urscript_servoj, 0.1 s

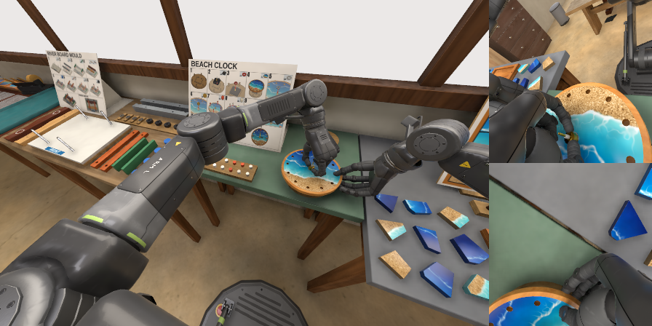R joints 86 43 -74 96 -89 80 -34, 536 -105 825, 7 83 -55, -4 -55 -84, 7, tips 14 35 124, 24 57 125, 5 58 125, -13 60 121, -27 55 109. L joints 94 6 -81 51 117 -93 -89, 537 -23 826, 0 0 -100, 71 71 0, 4, tips 19 -32 107, 21 -58 108, 7 -45 63, -10 -43 56, -22 -42 51. Torso joints 175. Base. Camera 161 30 1252, 59 29 -75, 37 -93 -7
servoj([1.5002, 0.7438, -1.3000, 1.6831, -1.5541, 1.4041, -0.5893]) # right
rq_move(237) # right
set_thumb([0.014, 0.035, 0.124]) # right
set_index([0.024, 0.057, 0.125]) # right
set_middle([0.005, 0.058, 0.125]) # right
set_ring([-0.013, 0.060, 0.121]) # right
set_little([-0.027, 0.055, 0.109]) # right
servoj([1.6357, 0.1069, -1.4066, 0.8867, 2.0370, -1.6149, -1.5610]) # left
rq_move(244) # left
set_thumb([0.019, -0.032, 0.107]) # left
set_index([0.021, -0.058, 0.108]) # left
set_middle([0.007, -0.045, 0.063]) # left
set_ring([-0.010, -0.043, 0.056]) # left
set_little([-0.022, -0.042, 0.051]) # left
set_torso([0.175])
set_base([0.000, 0.000, 0.0000])

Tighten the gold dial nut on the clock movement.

servoj([1.5060, 0.7373, -1.3048, 1.6802, -1.5601, 1.4129, -0.5875]) # right
rq_move(255) # right
set_thumb([0.016, 0.062, 0.113]) # right
set_index([0.021, 0.041, 0.118]) # right
set_middle([0.004, 0.047, 0.120]) # right
set_ring([-0.012, 0.055, 0.119]) # right
servoj([1.6362, 0.1067, -1.4089, 0.8903, 2.0352, -1.6117, -1.5560]) # left
rq_move(255) # left
set_thumb([0.019, -0.044, 0.100]) # left
set_index([0.021, -0.047, 0.102]) # left
set_ring([-0.011, -0.042, 0.056]) # left
set_little([-0.021, -0.041, 0.051]) # left
